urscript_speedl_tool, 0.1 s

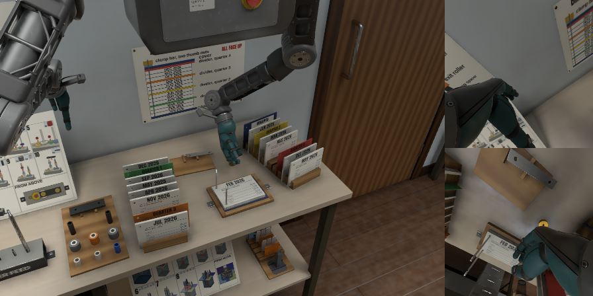R 43 823 1007, 36 11 -92, 4 99 13, 13, tips 15 33 124, 24 60 125, 7 61 125, -10 40 66. L -464 620 956, 0 100 0, 39 0 -92, 96, tips 15 12 123, 21 -106 124, 4 -106 125, -13 -107 122. Base. Camera 915, 0 61 79, 100 0 0

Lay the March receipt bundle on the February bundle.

speedl(in_tool([-0.008, -0.134, -0.033, -0.65, -0.05, -0.10]), a=5) # right
rq_move(221) # right
set_thumb([0.000, 0.000, 0.000]) # right
set_index([0.000, 0.000, 0.000]) # right
set_middle([0.000, 0.000, 0.000]) # right
set_ring([0.000, 0.000, 0.000]) # right
speedl(in_tool([0.000, 0.000, 0.000, 0.00, 0.00, 0.00]), a=5) # left
rq_move(0) # left
set_thumb([0.000, 0.000, 0.000]) # left
set_index([0.000, 0.000, 0.000]) # left
set_middle([0.000, 0.000, 0.000]) # left
set_ring([0.000, 0.000, 0.000]) # left
set_base([0.000, 0.000, 0.00])
